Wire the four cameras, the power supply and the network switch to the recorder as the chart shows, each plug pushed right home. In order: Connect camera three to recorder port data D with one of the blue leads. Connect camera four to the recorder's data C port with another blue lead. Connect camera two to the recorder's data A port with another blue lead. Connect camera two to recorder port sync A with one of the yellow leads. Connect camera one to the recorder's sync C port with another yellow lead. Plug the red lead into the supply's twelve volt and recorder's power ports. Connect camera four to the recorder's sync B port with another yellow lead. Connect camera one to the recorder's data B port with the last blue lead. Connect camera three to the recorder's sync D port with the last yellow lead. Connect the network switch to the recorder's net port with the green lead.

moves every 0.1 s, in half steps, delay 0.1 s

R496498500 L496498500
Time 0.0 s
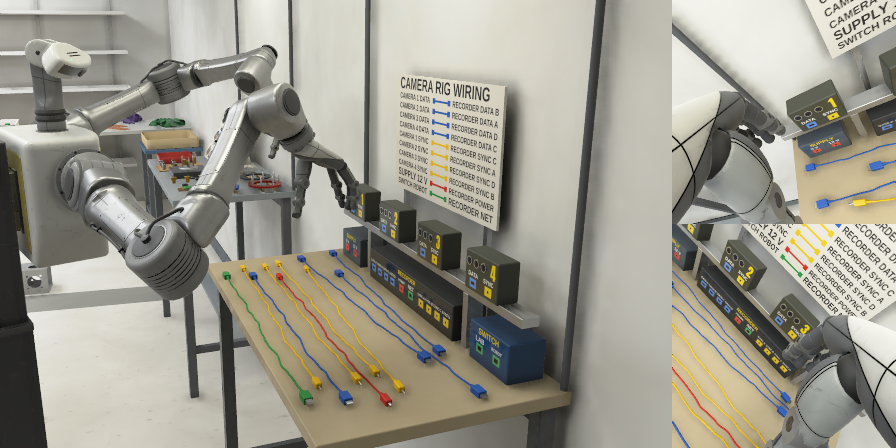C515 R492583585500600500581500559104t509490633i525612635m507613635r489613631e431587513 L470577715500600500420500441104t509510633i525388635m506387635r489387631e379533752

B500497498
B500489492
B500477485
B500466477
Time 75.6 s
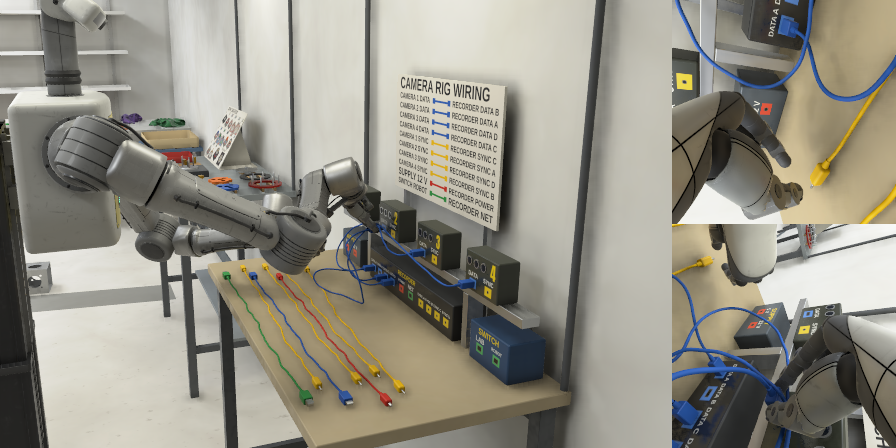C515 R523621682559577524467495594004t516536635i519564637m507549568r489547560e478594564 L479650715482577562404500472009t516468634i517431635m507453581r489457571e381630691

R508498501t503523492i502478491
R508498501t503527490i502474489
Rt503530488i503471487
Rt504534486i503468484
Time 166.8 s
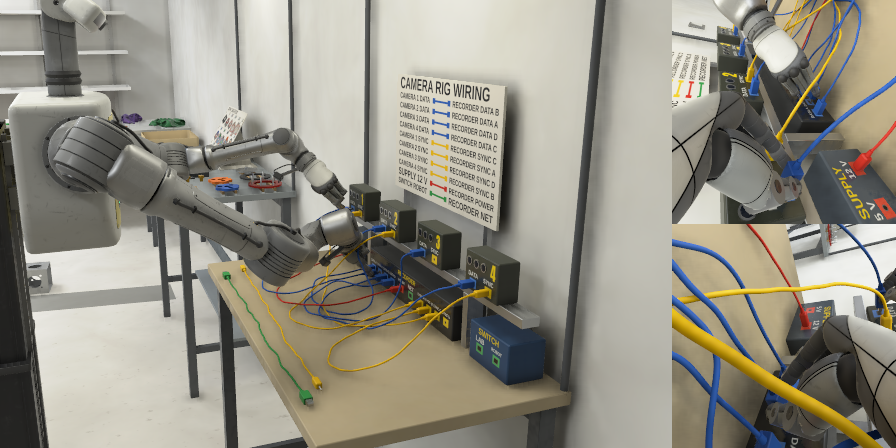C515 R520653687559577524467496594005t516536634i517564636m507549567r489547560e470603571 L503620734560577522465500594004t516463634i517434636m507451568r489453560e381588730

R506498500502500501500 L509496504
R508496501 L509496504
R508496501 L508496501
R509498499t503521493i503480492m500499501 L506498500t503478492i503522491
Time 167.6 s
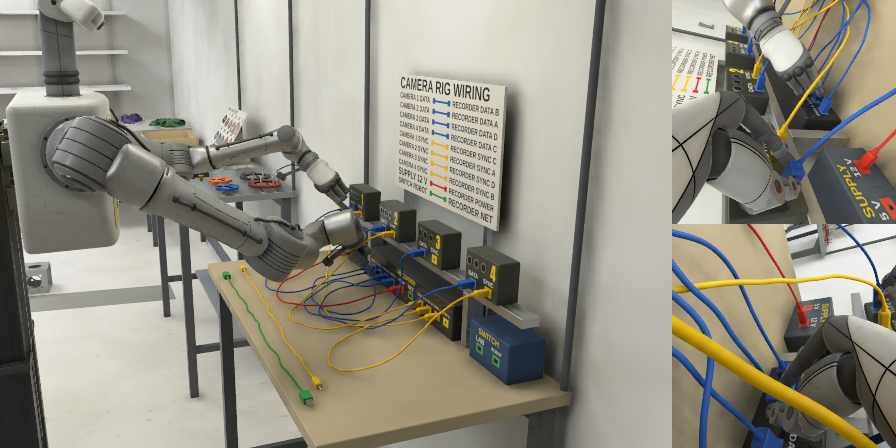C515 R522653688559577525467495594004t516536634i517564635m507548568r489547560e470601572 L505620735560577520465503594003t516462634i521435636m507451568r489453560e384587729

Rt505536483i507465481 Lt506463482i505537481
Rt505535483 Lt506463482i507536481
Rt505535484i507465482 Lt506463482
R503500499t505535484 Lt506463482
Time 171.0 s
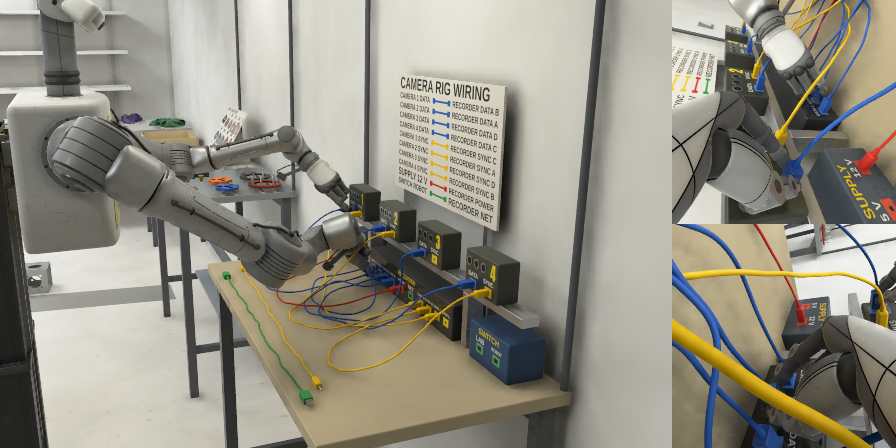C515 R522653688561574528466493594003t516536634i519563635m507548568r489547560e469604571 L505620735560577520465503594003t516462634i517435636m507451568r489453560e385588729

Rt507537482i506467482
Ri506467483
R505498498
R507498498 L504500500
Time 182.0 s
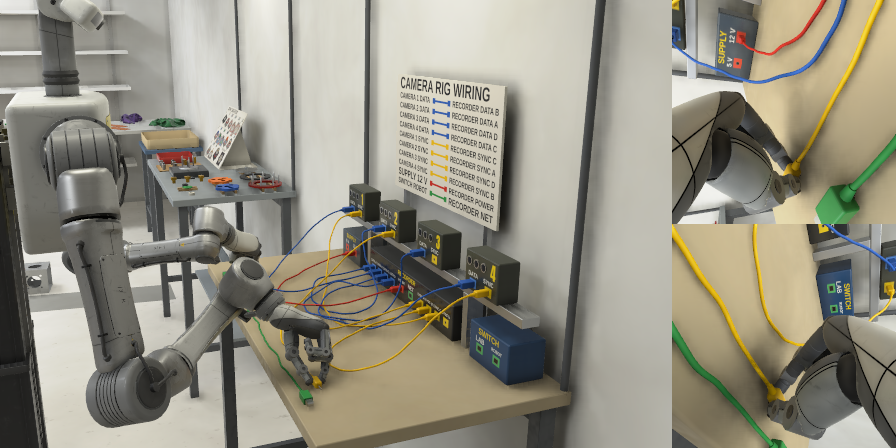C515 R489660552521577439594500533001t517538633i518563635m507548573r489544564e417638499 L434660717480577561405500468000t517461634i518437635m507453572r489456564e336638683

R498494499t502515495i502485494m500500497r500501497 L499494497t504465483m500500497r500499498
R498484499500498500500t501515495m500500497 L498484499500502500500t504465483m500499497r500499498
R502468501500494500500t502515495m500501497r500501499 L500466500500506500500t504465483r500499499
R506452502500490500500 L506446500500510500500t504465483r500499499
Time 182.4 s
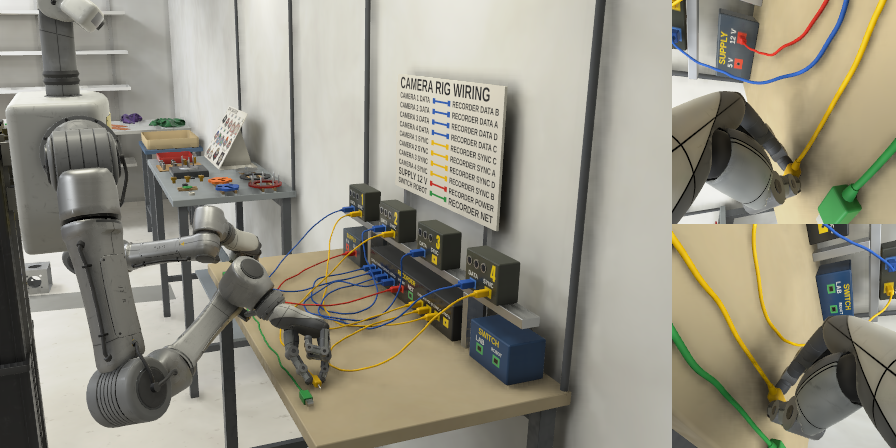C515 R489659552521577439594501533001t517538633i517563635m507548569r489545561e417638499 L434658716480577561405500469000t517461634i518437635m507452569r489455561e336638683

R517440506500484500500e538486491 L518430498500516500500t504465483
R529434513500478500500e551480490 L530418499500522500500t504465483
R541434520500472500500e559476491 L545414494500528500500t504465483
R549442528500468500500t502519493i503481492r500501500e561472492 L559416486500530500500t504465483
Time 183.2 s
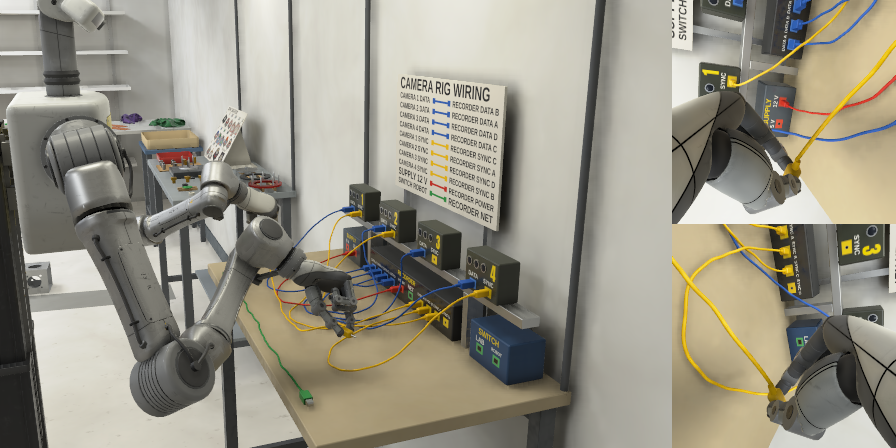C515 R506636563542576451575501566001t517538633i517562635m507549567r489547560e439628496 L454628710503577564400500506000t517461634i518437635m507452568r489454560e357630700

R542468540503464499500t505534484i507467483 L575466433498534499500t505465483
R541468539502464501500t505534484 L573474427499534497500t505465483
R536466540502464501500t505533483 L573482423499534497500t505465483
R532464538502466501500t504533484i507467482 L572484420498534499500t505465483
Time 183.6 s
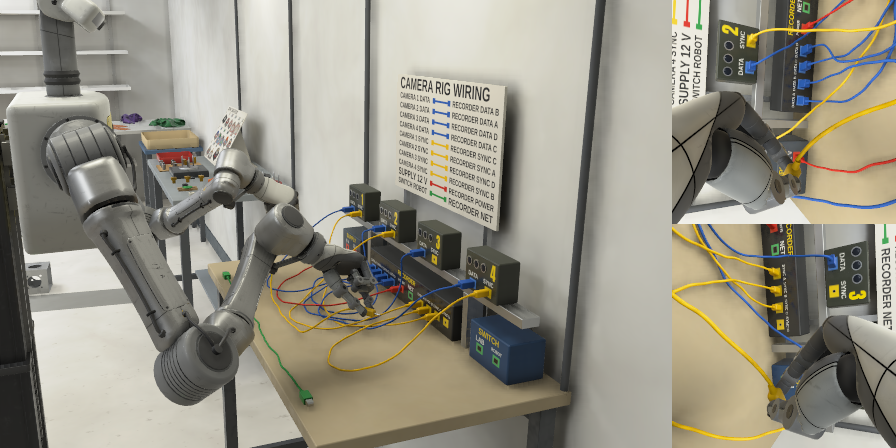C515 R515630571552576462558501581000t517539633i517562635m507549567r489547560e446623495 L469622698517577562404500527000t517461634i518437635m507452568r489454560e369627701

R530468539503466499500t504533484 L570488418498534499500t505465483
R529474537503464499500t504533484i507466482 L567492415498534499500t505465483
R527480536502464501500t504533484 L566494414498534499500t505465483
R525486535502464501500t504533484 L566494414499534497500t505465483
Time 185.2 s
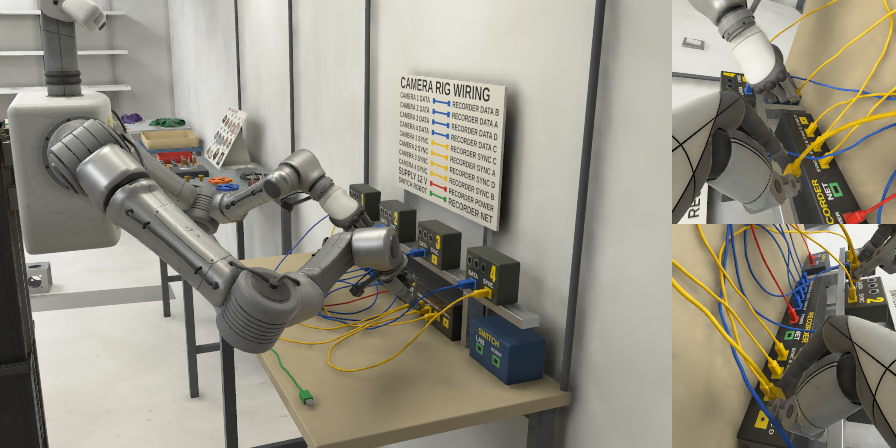C515 R543642599562577516476499597000t517539633i517563635m507549567r489547560e469600496 L517619640557577528457499590000t517461634i518437635m507452568r489454560e412612692

R529542507502490501500t504535483 L511498489498512499500t505465483
R518528505502494501500t504535483 L505496491498508499500t505465483
R507516505500496500500t504535483 L501498496t505465483
Rt503528488i505471486r500500499 L499498497500502500500t505465483
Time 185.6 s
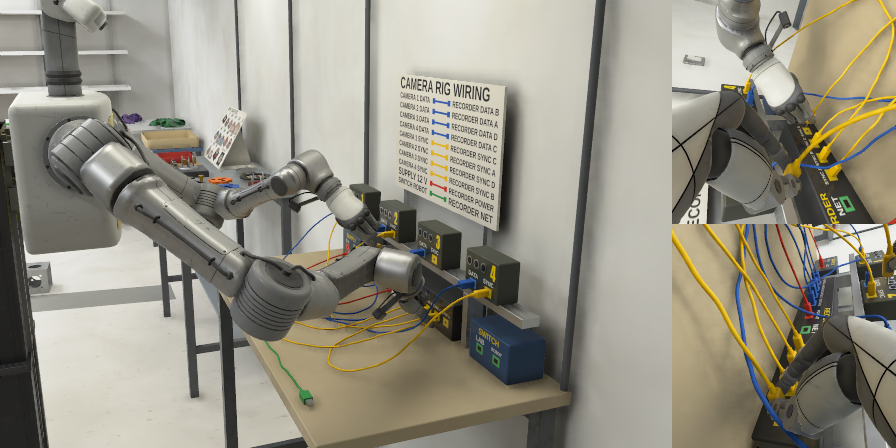C515 R549652601560577522468497595000t517539633i517563635m507549567r489547560e473598501 L521619637560577523464500593000t517461634i518437635m507452568r489454560e414609692

R497500501t502520493i504478492m500501499r500501499 L497498501t505465483
Rt501515495i502483494 Lt505465483
Rt501516495i500482493 Lt505465483
Rt502517495m500499501r500499500 Lt505465483
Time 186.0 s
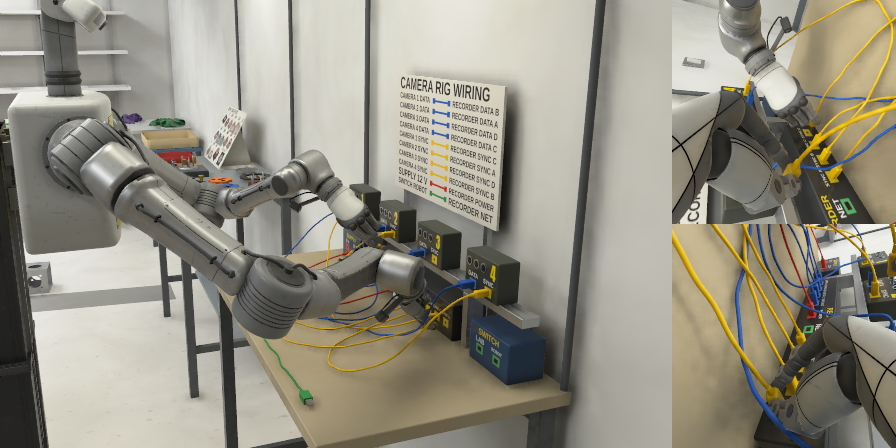C515 R550653602560577523467498594001t517539634i523562636m507549567r489547560e474598502 L521619637560577522465500594000t517461634i518437635m507452568r489454560e415609692

Rt502518494 Lt505465483
R495498502t502518494 L495498502t505465483
Rt502518494 Lt505465483
Rt502518494 Lt505465483
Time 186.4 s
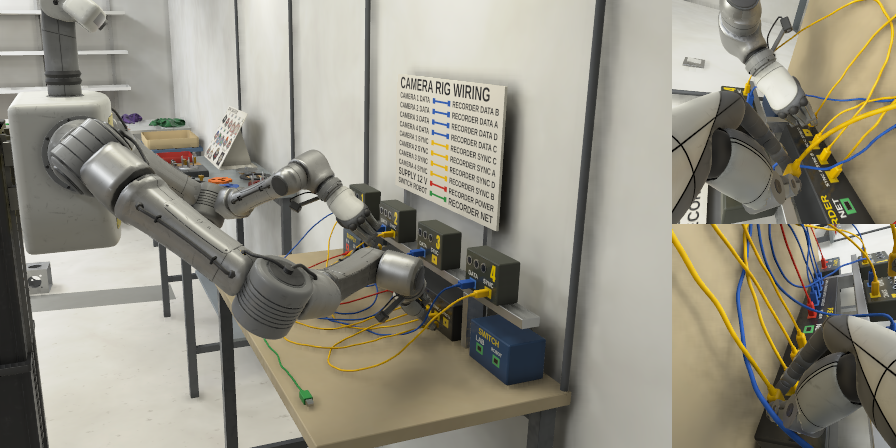C515 R550653602560577523467498595001t516538634i517562635m507548567r489547560e474598502 L521619637560577522465500594000t517461634i518437635m507452568r489454560e414609692

Rt502518494 Lt505465483
Rt502518494 Lt505465483
Rt502518494 Lt505465483
R497496503502500501500t502518494 Lt505465483
R500496504t502518494 Lt505465483
R505496504504500501500t502518494 Lt505465483
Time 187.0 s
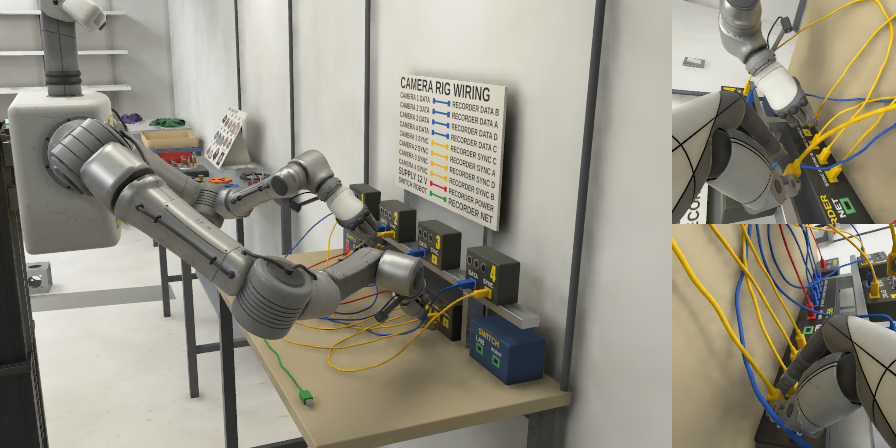C515 R550653602560577523467497594001t516538634i517562635m507548567r489547560e474598502 L520619637560577522465500594000t517461634i518437635m507452568r489454560e414609692

R507496505t502518494 Lt505465483
R507496505t502518494 Lt505465483
R507496505t502518494 Lt505465483
R507496505t502518494 Lt505465483
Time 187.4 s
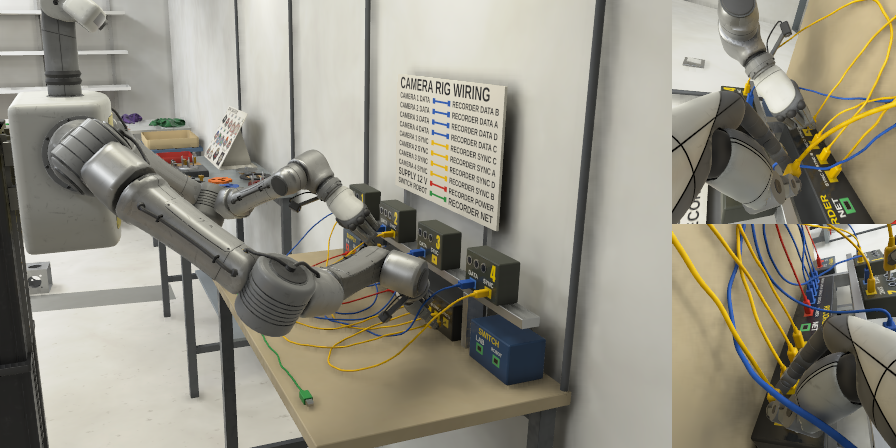C515 R552653603559577524467495594001t516538634i517562635m507548567r489547560e475597503 L521619637560577522465500594000t517461634i518437635m507452568r489454560e414609692

R505496504t502518494 Lt505465483
R504498501t502522492i504479491r500500501 Lt505465483
Rt503525490i505475489 Lt505465483
Rt503529488i504472487 Lt505465483
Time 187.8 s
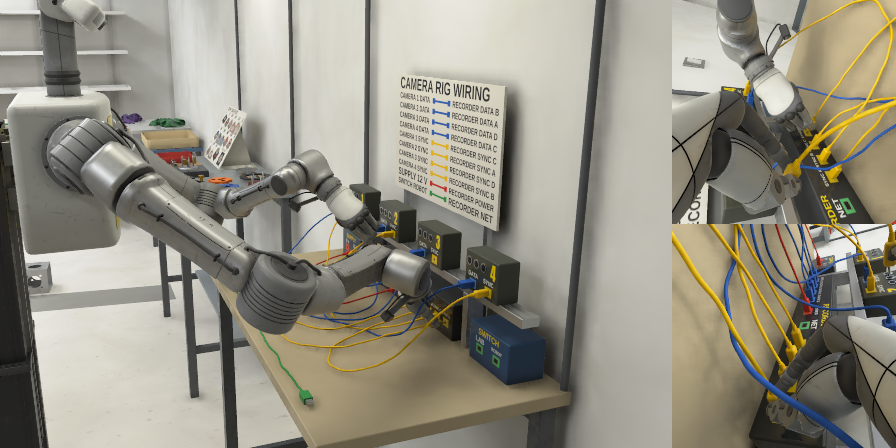C515 R552653603559577524467495594001t517538634i518562635m507548567r489547560e475597504 L520619637560577522465500594000t517461634i518437635m507452568r489454560e414609692

Rt504532485i505469484 Lt505465483
Rt504535483i507466482 Lt505465483
Rt505536482i507464480 Lt505465483
R503498503t505536482i507464480 Lt505465483
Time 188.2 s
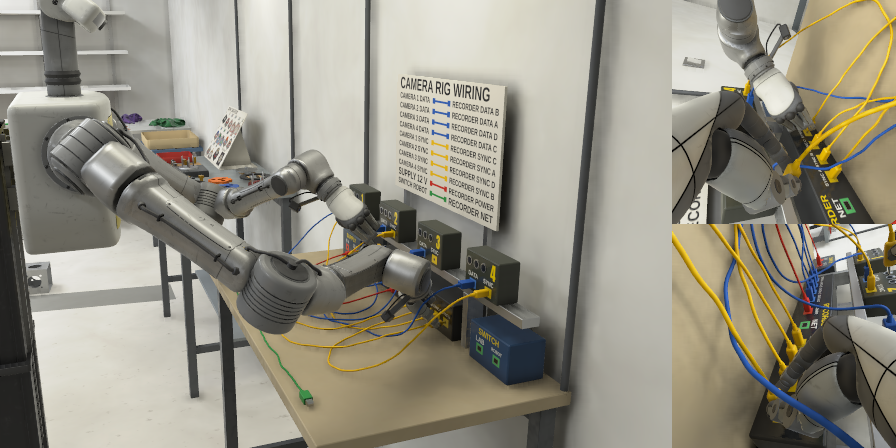C515 R552653603559577524467495594000t517539634i518562635m507548567r489547560e475597504 L520619637560577522465500594000t517461634i518437635m507452568r489454560e414609692

R509498505t504536482 Lt505465483
R513500505t505536482 Lt505465483
R515500506t504536482 Lt505465483
R517500506t504536482 Lt506465483
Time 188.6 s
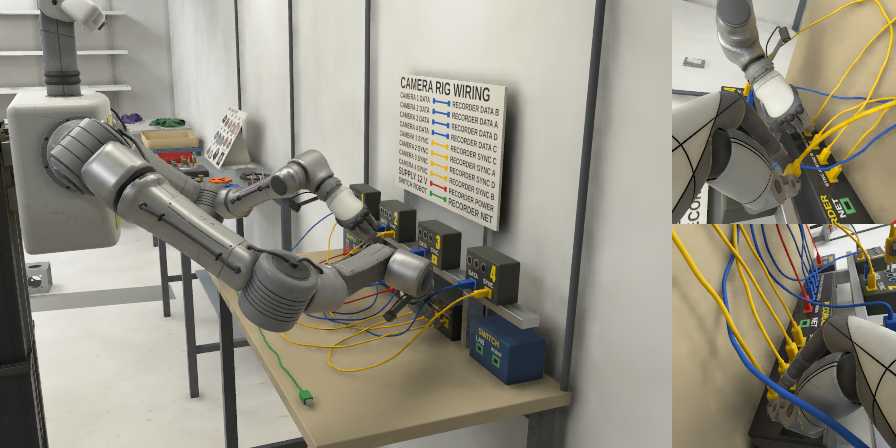C515 R554653604559577524467495594000t517539634i517562635m507548567r489547560e476597505 L520619637560577522465500594000t517461634i518437635m507452568r489454560e414609692

R519500507t504536482 Lt506465483
Rt504536482 Lt506465483
Rt504536482 Lt506466483
Rt504536482 Lt506466483
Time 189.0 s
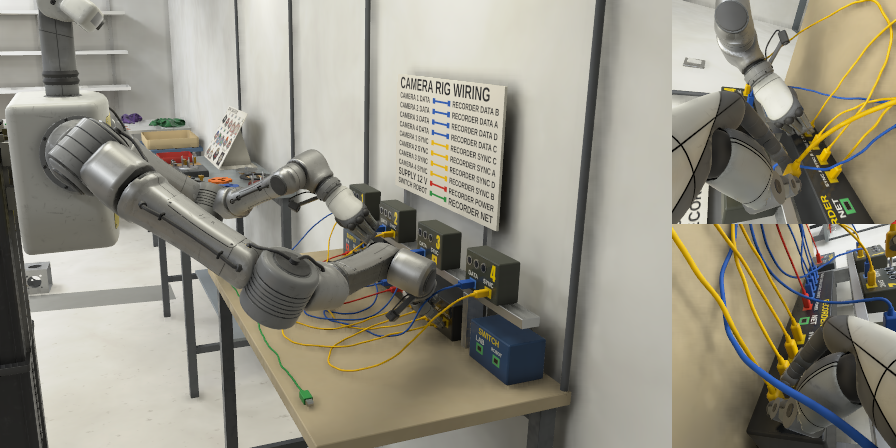C515 R555653604559577524467495594000t517539634i517562635m507548567r489547560e477596507 L520619637560577522465500594000t517461634i518437635m507452568r489454560e414609692

Rt504536482 Lt506466483
Rt504536482 Lt506466483
R507500503t504536482 Lt506466483
R505500504t504536482 Lt506466483
R499498502t504536482 Lt506466483
R496498500t504536482 Lt506466483
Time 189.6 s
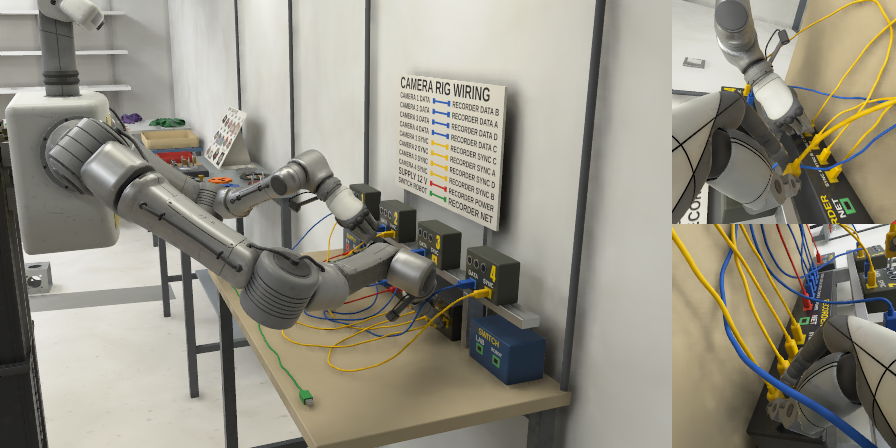C515 R555653604559577524467495594000t517539634i517562635m507548567r489547560e477596507 L520619637560577522465500594000t517461634i518437635m507452568r489454560e414609692

R494498500t504536482 Lt506466483
R492496499t504536482 Lt506466483
Rt504536482 Lt506466483
Rt504533484i507467483 Lt506466483
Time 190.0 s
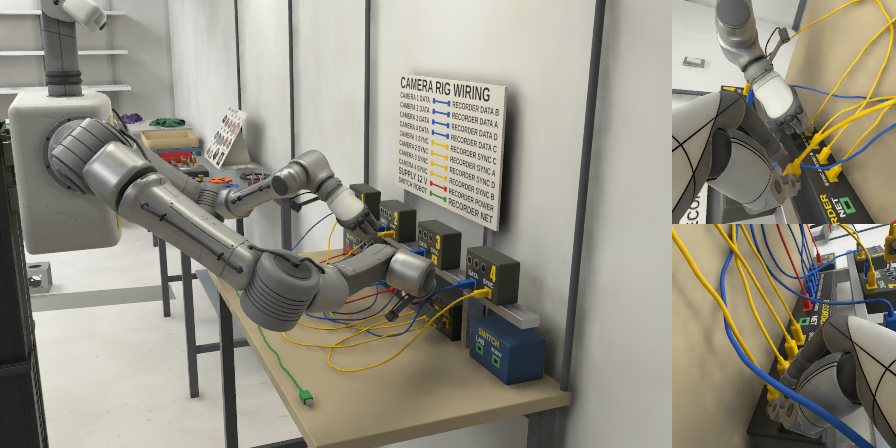C515 R554653604559577524467495594000t517539634i517562635m507548567r489547560e476597505 L521619637560577522465500594000t517461634i518437635m507452568r489454560e414609692

Rt504536482i507464481 Lt506466483
Rt504536482 Lt506466483
Rt504536482 Lt506466483
R497498501t504536482i507464480 Lt506466483
R503498503t503528488i505472486 Lt506466483
R503498503t501510497i502490497 Lt506466483
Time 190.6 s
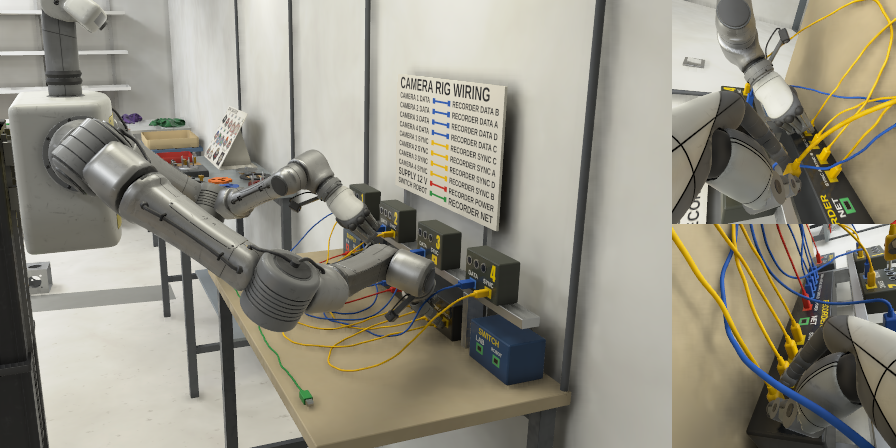C515 R555653604559577524467495594000t517539634i518562636m507548567r489547560e476597505 L520619637560577522465500594000t517461634i518437635m507452568r489454560e414609692

Rt500499500i500501500 Lt506466483
Lt506466483
Rt500499500i499501500 Lt506466483
Lt506466483
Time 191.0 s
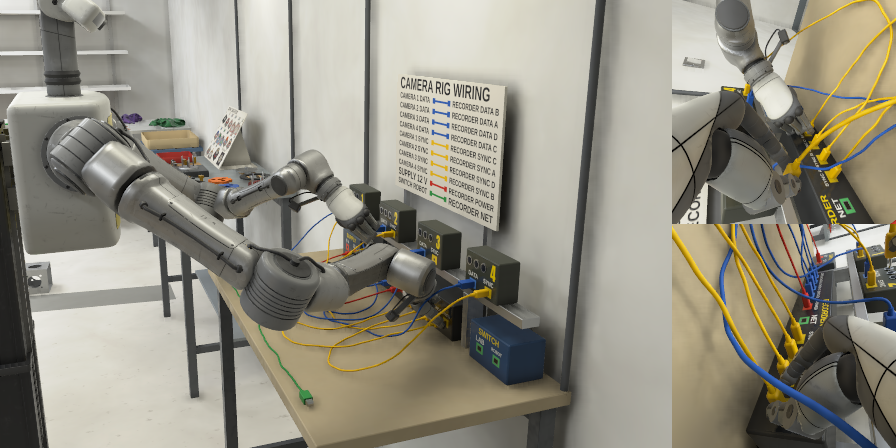C515 R555653604559577524467495594003t516537634i518565636m507549567r489547560e476596506 L520619637560577522465500594000t517461634i518437635m507452568r489454560e414609692

Rt500498500i500502500 Lt506466483
Rt499495499i499505499m500499503r500499503 Lt506466483
Rt499495499i499505499m500499505r500499506 Lt506466483
Rt499497500i499503500m500499508r500499506 Lt506466483
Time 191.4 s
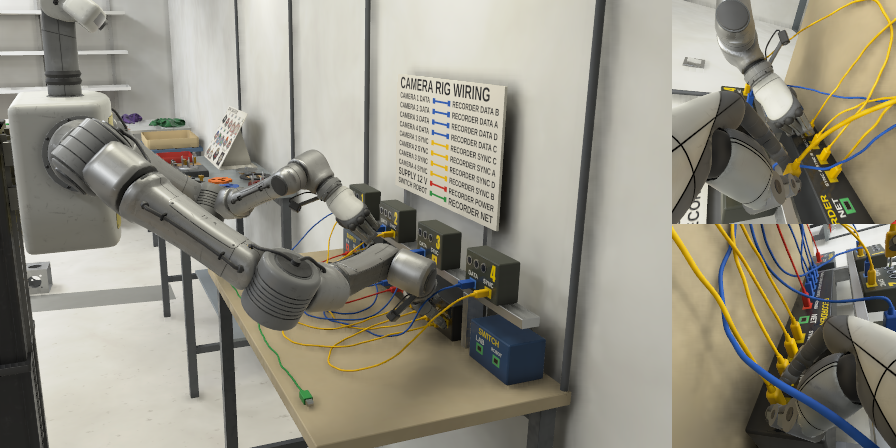C515 R555653604559577524467495594009t516533634i517569635m507548570r489546563e477596506 L520619637560577522465500594000t517461634i518437635m507452568r489454560e414609692

Rm500499507r500499506 Lt506466483
R492492499500502500500m499501504r500498505 Lt506466483
R482482497500506500500m499500502
R471470493498510499500t500501500m500500502r500499502
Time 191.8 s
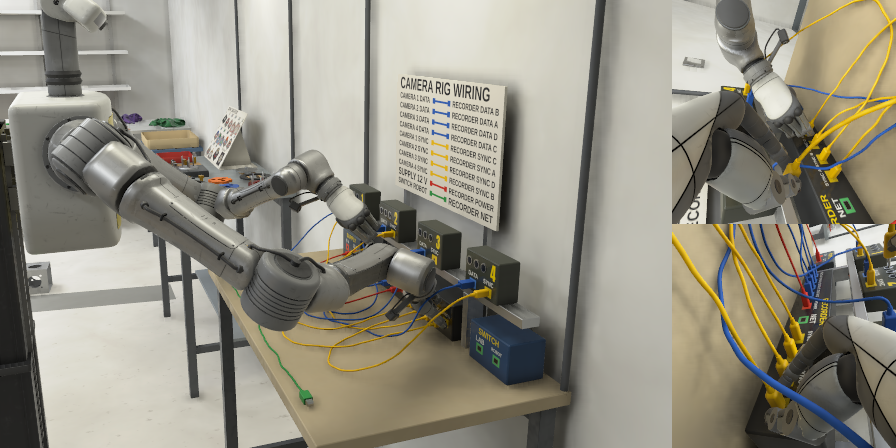C515 R555652604559577524468495595011t515531634i516570636m507547577r489544570e476597506 L521619637560577522465500594000t517461634i518437635m507452568r489454560e414609692

R461458489498512499500m500500502
R453448488496516499500m500500502
R445444487496518499500m500500502
R444440485496520499500
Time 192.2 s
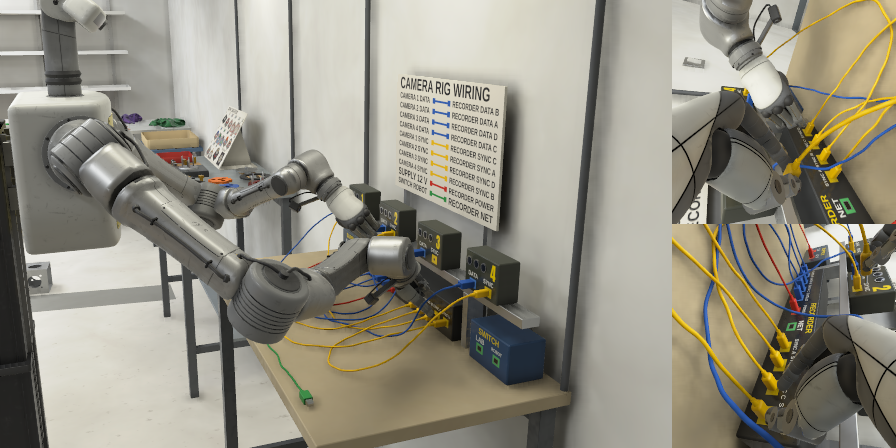C515 R545642601562577515480498598010t516532634i516570636m507547579r489543571e470600498 L520619637560577522465500594000t517461634i518437635m507452568r489454560e414609692

R444442483497520497500t500498500i500501500 L498498499
R445452476499522497500 L500498496
R444466468501526498500 L500498489
R441482458503530497500 L502498479
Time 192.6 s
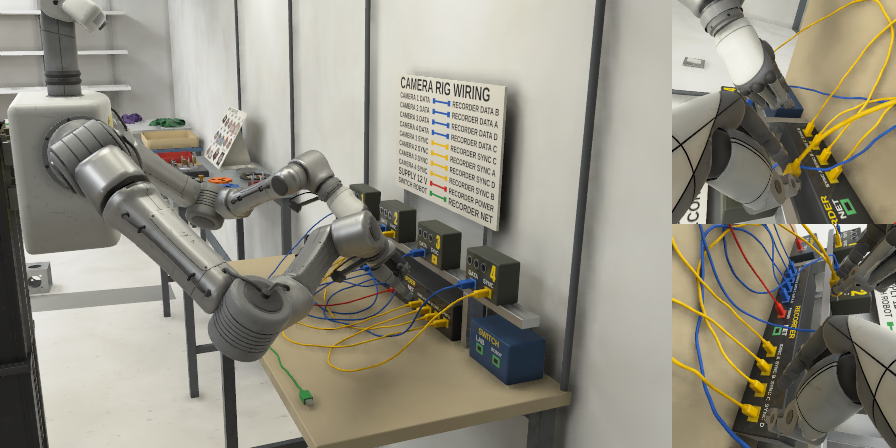C515 R535632596564576506493499600012t515531634i517571636m507547580r489543571e466604494 L521619636560577522465500594000t517461634i518437635m507452568r489454560e415609692

R440496451506532496500 L502498473
R440508445508536497500 L503498469
R441514441508536497500 L504498467501500498500
R442516439506538496500 L504498467
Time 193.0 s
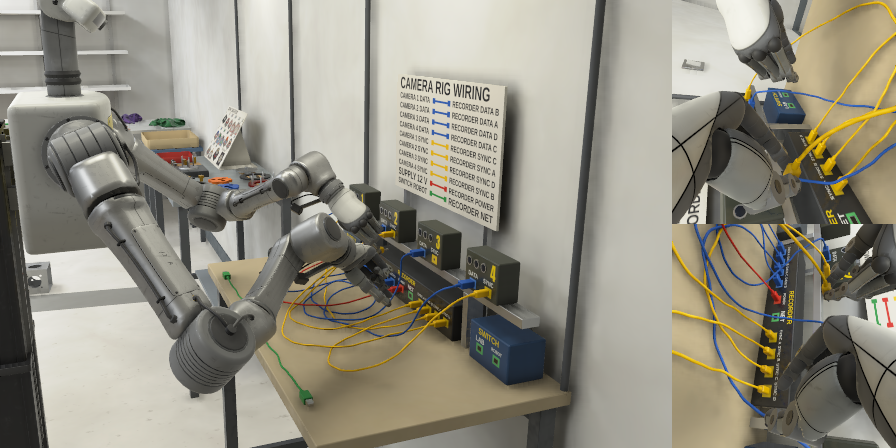C515 R524632585566575494517493598012t515530634i517571636m507547580r489543571e452614489 L522619630560577522465500594000t517461634i518437635m507452568r489454560e417609688

R442514439507538494500e403564501 L504496467
R441514441507538494500 L506496468
R440516440506538496500 L504498467
R441516441506538496500 L504498467
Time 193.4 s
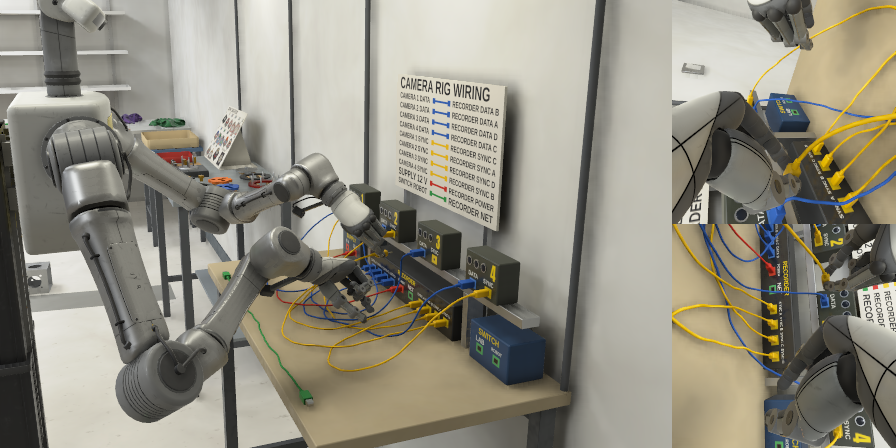C515 R512635571565574481542486590012t515530634i517571636m507547580r489543571e432626487 L524619623560577522465500594000t517461634i518437635m507452568r489454560e420609683

R441516441507538494500 L504498467
R441516441507536494500 L506498468
R441516441506536496500 L506498468
R445516442505538498500 L507496471e517488485
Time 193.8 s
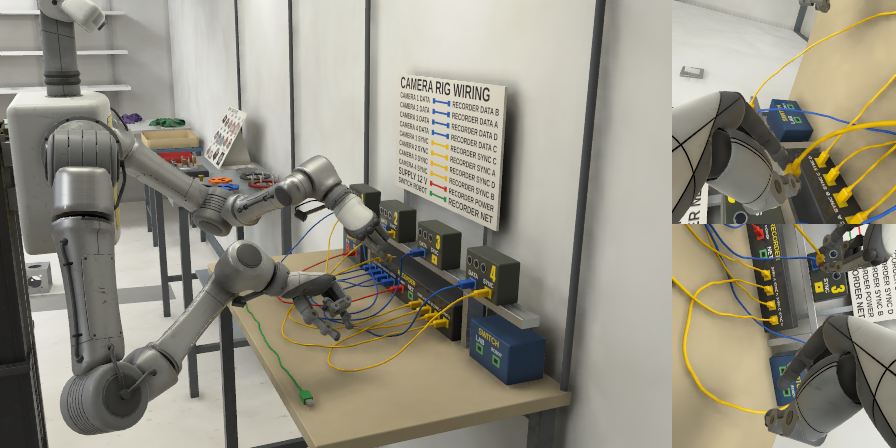C515 R499638556560574468565478573012t515530634i517571636m507547580r489543571e405635488 L526619615560577522465500594000t517461634i518437635m507452568r489454560e424609677

R448518446504536500500 L510498474e520478497
R456522453499534504500 L522500487498500499500e522474500
R464524460494532510500 L533502498e521476495
R475528471490530515500 L545502511496500499500e524464505
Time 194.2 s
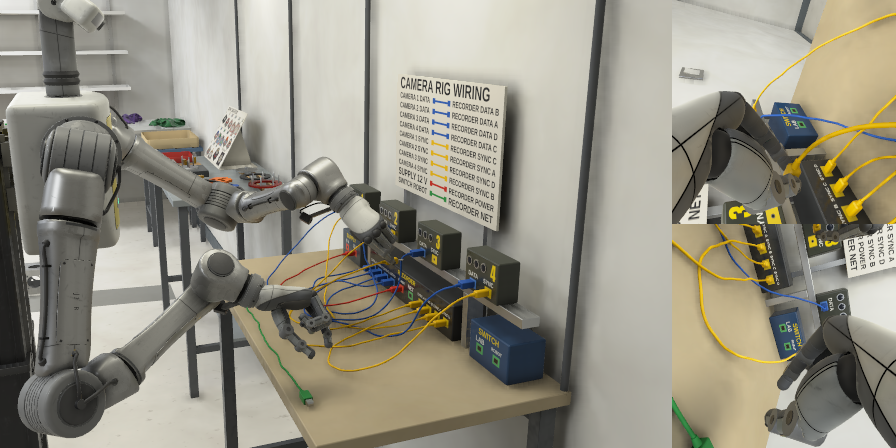C515 R490641546551575458580478556012t515530634i517571636m507547580r489543571e393638492 L529619612560577522465500594000t517461634i518437635m507452568r489454560e427606676

R481532478488528521500 L550504519e526458510
R485530483487526523500 L551502524496500499500
R488524487488522519500 L544500519
R491516490492514514500 L529498513
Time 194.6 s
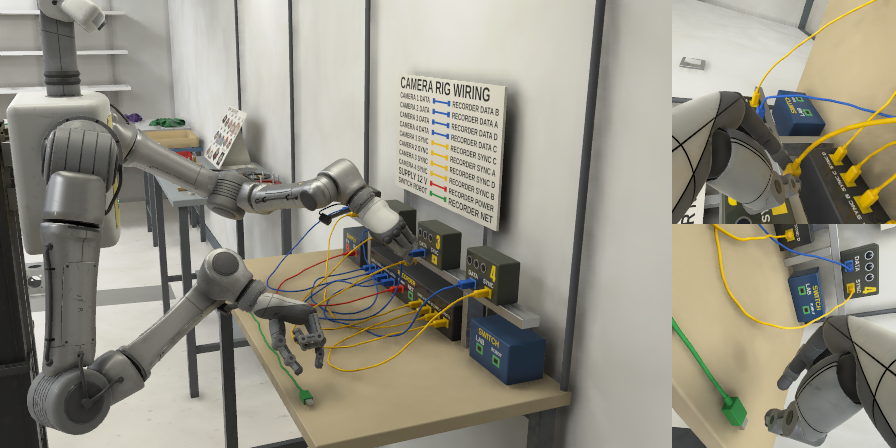C515 R486648541531577444591493541012t515530634i517571636m507547580r489543571e392641500 L540620615560577521465502594000t517461634i518437635m507452568r489454560e432598677

R491510495494508510500 L516498508
R494504498 L507498505
R496500500499502502500
hold
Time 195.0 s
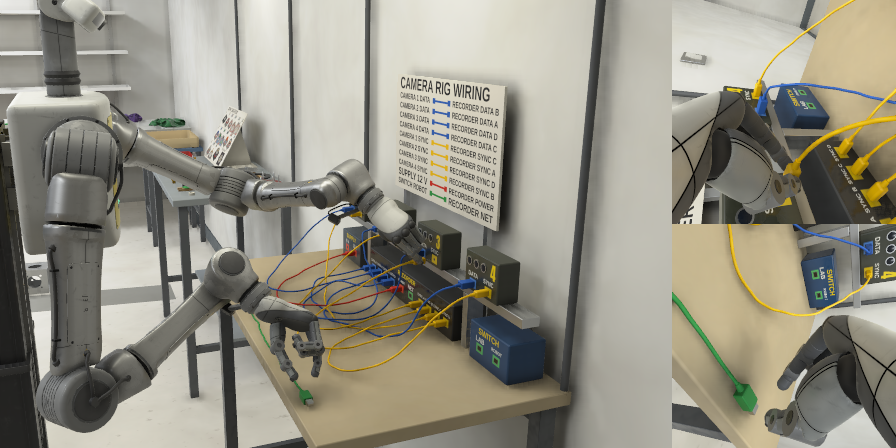C515 R485650539523577440593500536012t515530634i517571636m507547580r489543571e393643504 L544620617560577521465503594000t517461634i518437635m507452568r489454560e434596675

hold
L499498502498502499500
L501498503
L504498506499502497500
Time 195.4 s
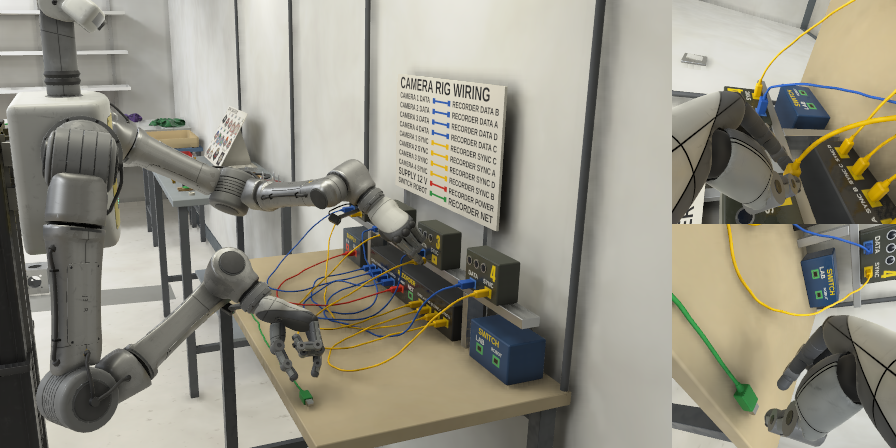C515 R485650539523577440593500536012t515530634i517571636m507547580r489543571e393643505 L545620617561577519466503594000t517461634i518437635m507452568r489454560e434596676

L506498507
L508498507500502500500
L509496505
L507498505
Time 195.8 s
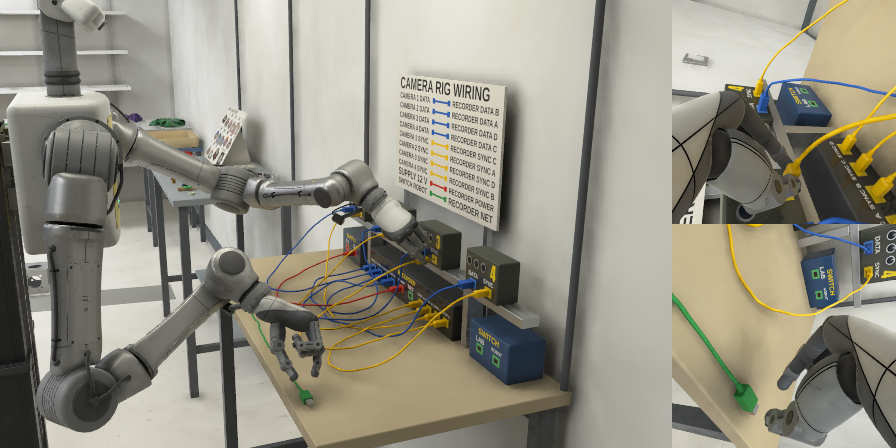C515 R485650539523577440593500536012t515530634i517571636m507547580r489543571e393643505 L547620618561577519467503594000t517461634i518437635m507452568r489454560e435594676

L505498504
hold
R499500502 Lt506467484i507536480
hold
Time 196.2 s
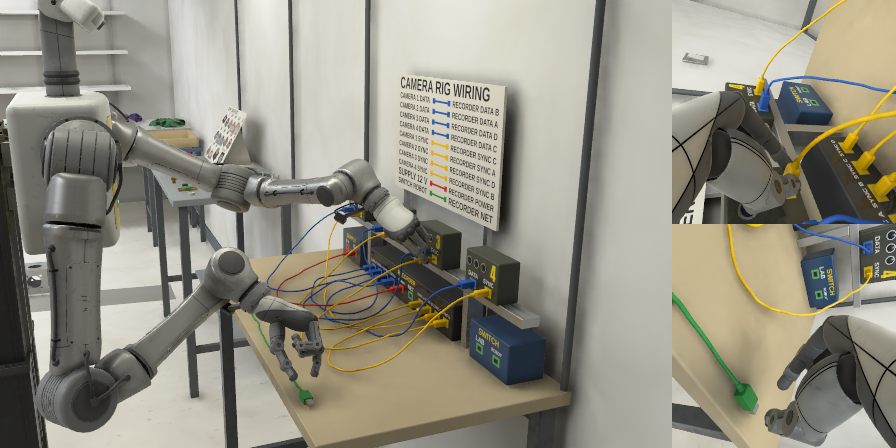C515 R484650539523577440593500536012t515530634i517571636m507547580r489543571e393643505 L547620618561577519467504594000t517460634i518437635m507452568r489454560e435594675

hold
hold
L503500503
L507500505
L512500509
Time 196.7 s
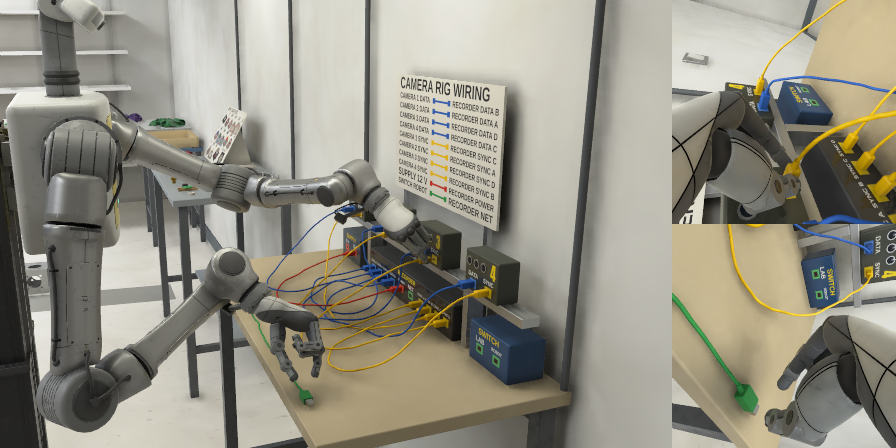C515 R485650539523577440593500536012t515530634i517571636m507547580r489543571e393643505 L547620618561577518467504594000t517461634i517437635m507452568r489454560e435594675

L515500510
L515502510
L515502510
hold
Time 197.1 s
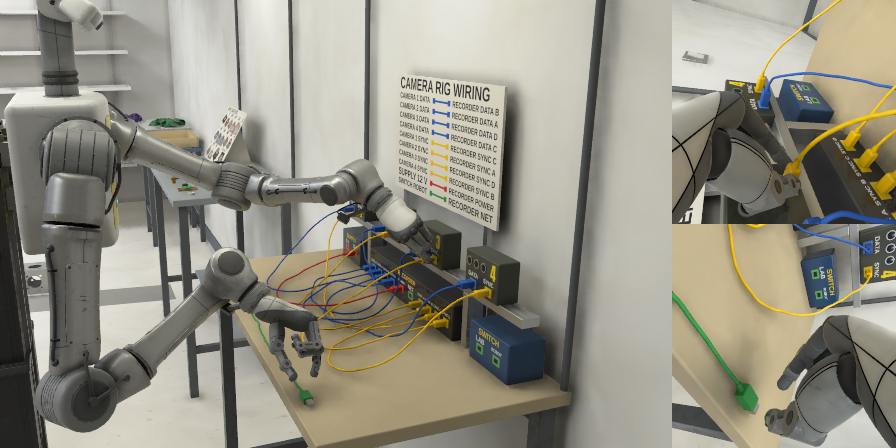C515 R484650539523577440593500536012t515530634i517571636m507547580r489543571e393643505 L549620619561577518467504594000t517461634i517437635m507452568r489454560e436592674

L508502507t504465483i507535481
Lt504465483
Lt504465483
Lt504465483
L506500507t504465483
L504500506t504465483
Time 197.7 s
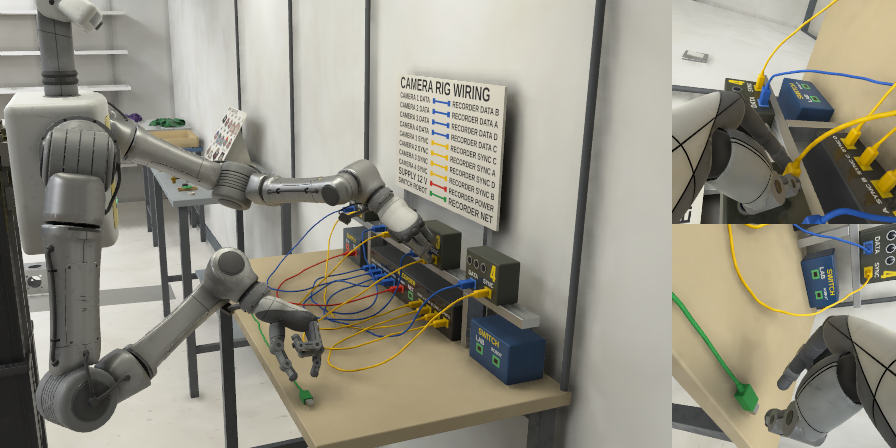C515 R484650539523577440593500536012t515530634i517571636m507547580r489543571e394643505 L550621619561577518467504594000t517461634i517437635m507452568r489454560e437592674

L499500504t504465483
L495498502t504465483
L494498500t504465483
L492498499t504465483
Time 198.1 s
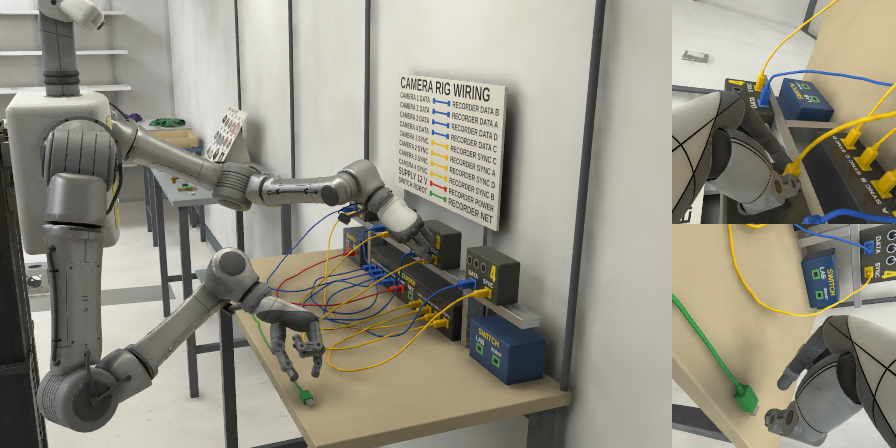C515 R485650539523577440593500536012t515530634i517571636m507547580r489543571e394643505 L549621619561577518467504594000t517461634i517437635m507452568r489454560e436593675

Lt504465483
Lt504465483
Lt504465483
Lt504465483
Lt504465483
L499498502t504465483
